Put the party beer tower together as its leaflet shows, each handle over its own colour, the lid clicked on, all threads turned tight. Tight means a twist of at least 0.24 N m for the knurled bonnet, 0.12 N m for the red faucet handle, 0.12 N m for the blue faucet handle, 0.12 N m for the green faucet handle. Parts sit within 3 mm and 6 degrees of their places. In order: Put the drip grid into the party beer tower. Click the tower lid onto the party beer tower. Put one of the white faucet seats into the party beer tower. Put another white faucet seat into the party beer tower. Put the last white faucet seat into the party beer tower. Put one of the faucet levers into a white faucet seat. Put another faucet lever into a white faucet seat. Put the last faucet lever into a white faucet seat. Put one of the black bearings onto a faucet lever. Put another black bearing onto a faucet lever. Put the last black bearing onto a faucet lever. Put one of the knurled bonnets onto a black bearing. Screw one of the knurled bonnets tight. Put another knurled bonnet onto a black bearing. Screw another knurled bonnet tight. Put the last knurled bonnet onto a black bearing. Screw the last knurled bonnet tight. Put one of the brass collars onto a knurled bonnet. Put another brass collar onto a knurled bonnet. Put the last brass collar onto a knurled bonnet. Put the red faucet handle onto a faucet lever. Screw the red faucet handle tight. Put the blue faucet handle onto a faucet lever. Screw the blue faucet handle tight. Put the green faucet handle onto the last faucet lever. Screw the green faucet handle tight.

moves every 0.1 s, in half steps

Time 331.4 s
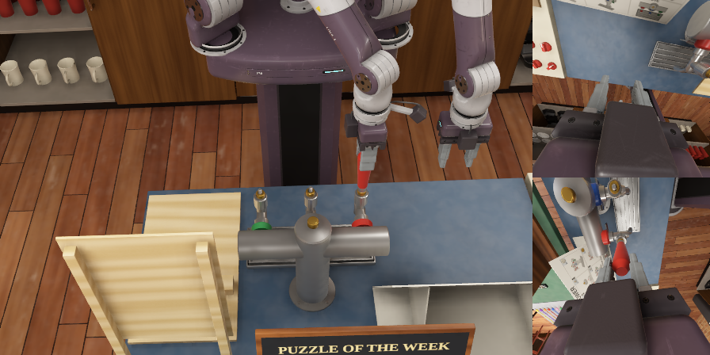C550 R539744460500600500495500600030e501646501 L588757468500600500400500501044e573641502

hold
R497498502500488500500
R497498502500472500500
R498498501500464500500
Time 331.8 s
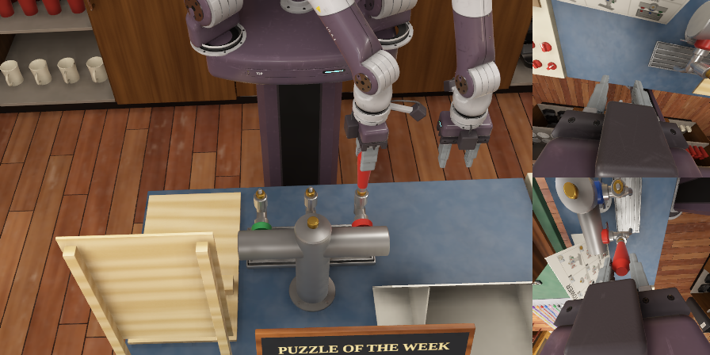C550 R539744460500600500485500599030e501646501 L588757468500600500400500501044e573641502

R500498503500466500500
R498498504500480500500
R497498502
R497498502500498500500
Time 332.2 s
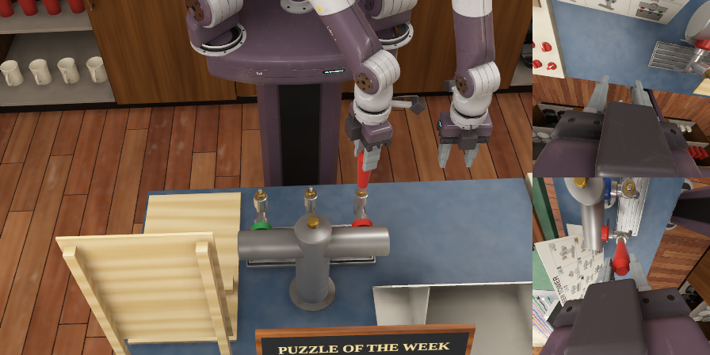C550 R539744460500600500469500595030e501646501 L588757468500600500400500501044e573641503

hold
R498498501500500500518
hold
hold
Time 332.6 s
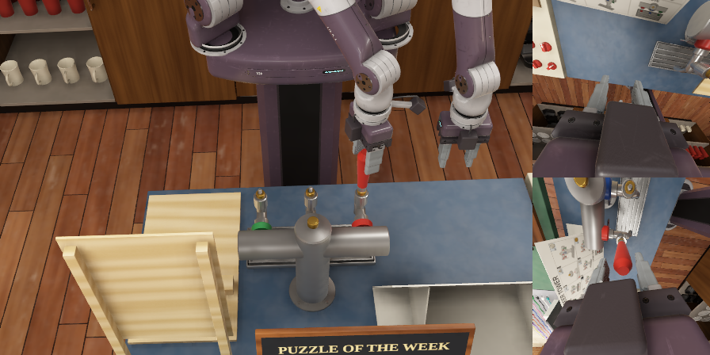C550 R540744460500600500469500595048e501647501 L588757468500600500400500501044e573641503

hold
hold
hold
R497476502
R493458501
